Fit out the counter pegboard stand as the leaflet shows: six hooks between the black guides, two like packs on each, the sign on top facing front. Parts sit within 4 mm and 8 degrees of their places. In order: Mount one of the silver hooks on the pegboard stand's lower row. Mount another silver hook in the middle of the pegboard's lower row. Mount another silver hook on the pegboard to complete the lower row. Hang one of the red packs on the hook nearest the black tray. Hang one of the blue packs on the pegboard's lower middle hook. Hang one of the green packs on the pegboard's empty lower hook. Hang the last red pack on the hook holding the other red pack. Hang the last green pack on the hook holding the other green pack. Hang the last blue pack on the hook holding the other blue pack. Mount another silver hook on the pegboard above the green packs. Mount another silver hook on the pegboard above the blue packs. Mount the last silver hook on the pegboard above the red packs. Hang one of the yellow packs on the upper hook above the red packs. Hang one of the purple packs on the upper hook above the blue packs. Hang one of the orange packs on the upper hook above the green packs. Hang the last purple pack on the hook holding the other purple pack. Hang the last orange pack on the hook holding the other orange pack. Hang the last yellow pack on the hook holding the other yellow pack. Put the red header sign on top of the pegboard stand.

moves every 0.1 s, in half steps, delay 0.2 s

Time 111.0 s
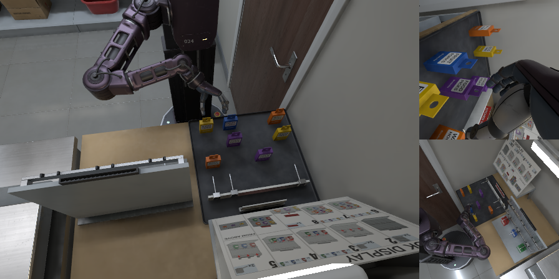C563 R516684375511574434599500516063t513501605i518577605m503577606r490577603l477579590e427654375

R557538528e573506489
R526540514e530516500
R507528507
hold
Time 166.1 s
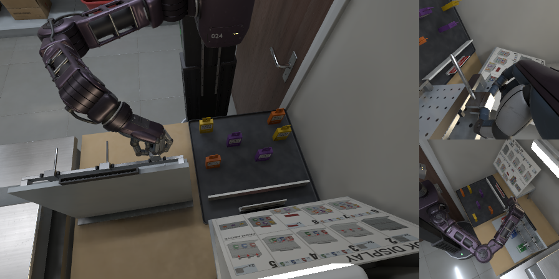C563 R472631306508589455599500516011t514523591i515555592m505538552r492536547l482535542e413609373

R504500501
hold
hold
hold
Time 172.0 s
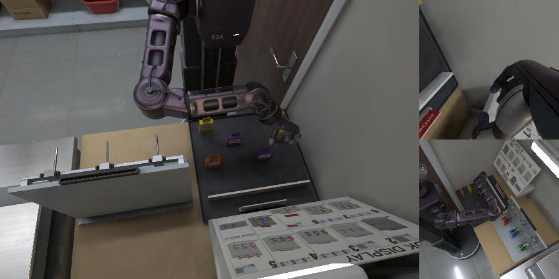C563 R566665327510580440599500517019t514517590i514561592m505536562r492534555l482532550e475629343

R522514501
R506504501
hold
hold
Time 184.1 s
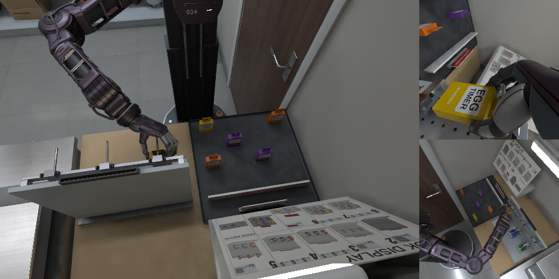C563 R471649314511575435599499516048t512510604i518570605m504571605r489564602l478566592e405616390

hold
Rt502521497m500491499
Rt501511499i499494499m500496499
Rt499500500i500500501m500500499l499500500
Rt500498500i500502500m500502500r500502500l500502500
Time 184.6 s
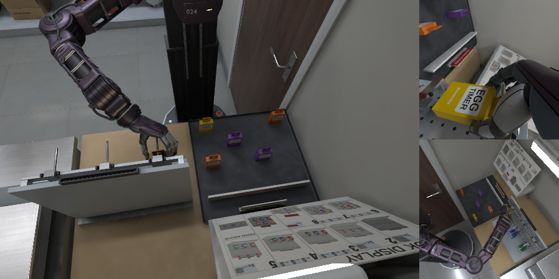C563 R471649314511575434599499515048t512509604i518570605m504571606r489564602l478566592e405616390

Rt500496500i500504500m500504500r500505500l500504500
Rt500492500i500507500m500507501r500513500l499512499
Rt500493500i500506500m500506500l499512498
Rt501496500i500502500m500502500l499509498
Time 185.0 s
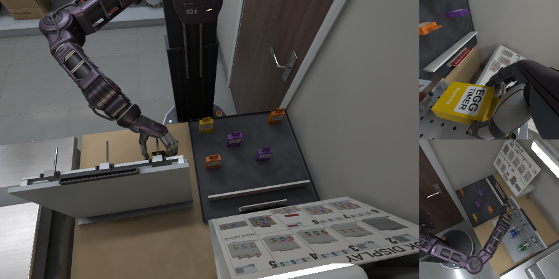C563 R471649313511575434599499515058t512505605i518575606m504575605r489569603l478571592e405616390

Rt501500500l500502499
hold
Rl499500500
Rm499499500
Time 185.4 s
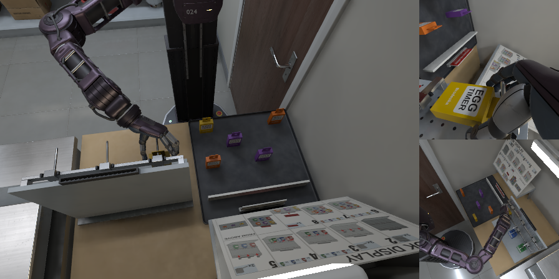C563 R471649313511575434599499515063t513501605i518577606m504577605r489577602l477579590e405616390

Rl500499501
hold
Rl500499500
hold
R501498506
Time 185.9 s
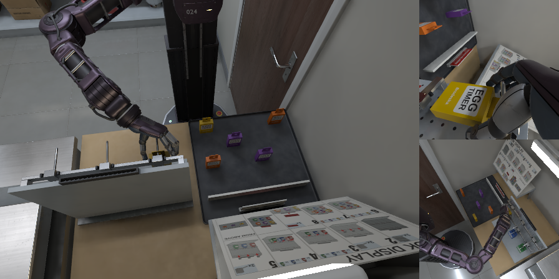C563 R471649313511575434599499515063t513501605i518577606m503577605r489577602l477577591e405616390

R499488518
R495478535
R492466556
R492464570
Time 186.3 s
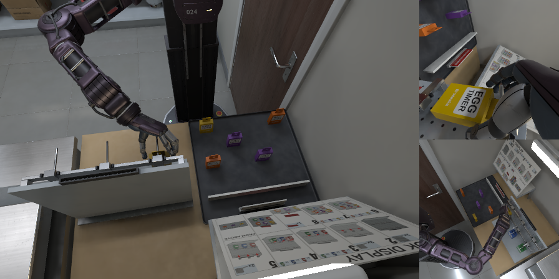C563 R470647316511575434599499515063t513501605i518577606m503577605r489577602l478575592e403615392

R495468579
R508476580
R536500566
R567524545e514500484
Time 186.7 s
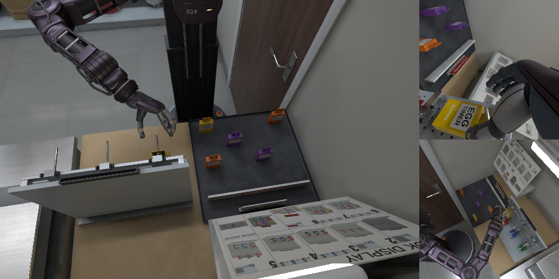C563 R469641331511574434599499515063t513501605i518577606m503577605r489577602l478575592e395612400

R593542529
R606548523
R608552521
R608552521
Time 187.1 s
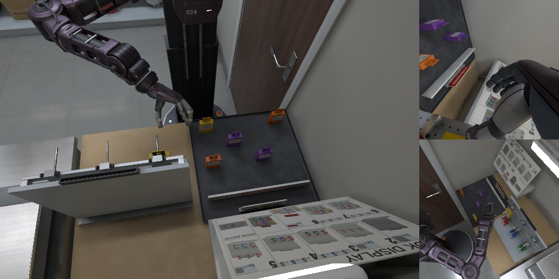C563 R485648337511575434599499515063t513501605i518577606m503577605r489577602l478575592e401613393

R608552519
R607552515
R609552512498498500500
R609550512
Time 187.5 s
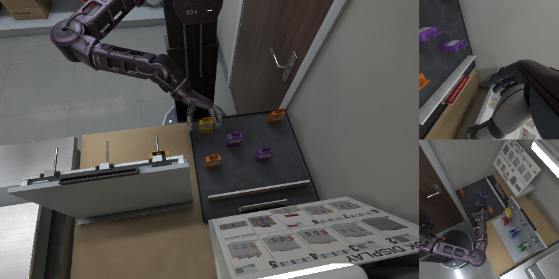C563 R506658340511575435599499515063t513501605i518577606m503577605r489577602l478575592e416622383

R609550514
R607550515
R607552513e603538485
R607550511e604536493
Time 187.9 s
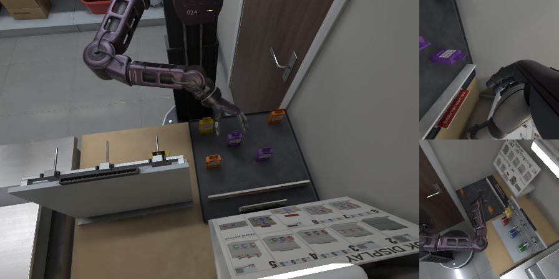C563 R527668342511575434599499516063t513501605i518577606m503577605r489577602l478575592e435632377

R607550513
R605552513
R593560511498500502500
R576566509
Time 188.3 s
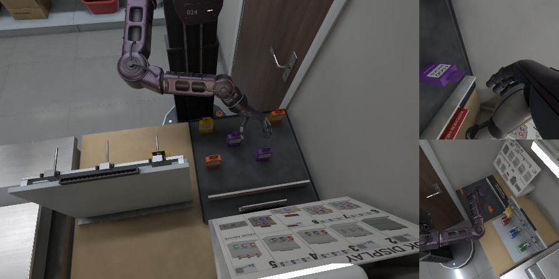C563 R546677344511575434599499516063t513501605i518577606m503577605r489577602l478575592e450637376

R548562507
R523550505
R504528501
hold
